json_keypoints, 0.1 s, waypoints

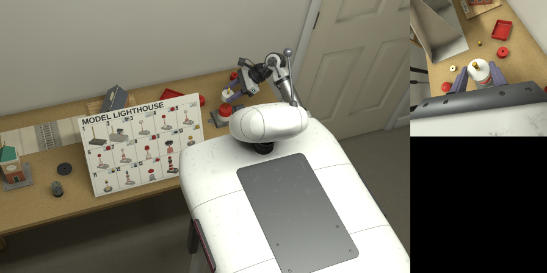R 690 -157 144, 12 70 -71, 98 -17 0, 47. Base. Camera -449 451 1548, 55 -26 -79, -33 -94 7
{"arm": {"points": [675.4, -240.8, 229.5, 657.3, -151.5, 144.5, 723.2, -163.2, 144.5]}, "base": [0.0, 0.0, 0.000]}

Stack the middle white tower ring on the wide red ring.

{"arm": {"points": [675.4, -240.7, 167.6, 662.1, -152.4, 82.5, 718.4, -162.3, 82.5]}, "base": [0.5, 0.1, 0.000]}
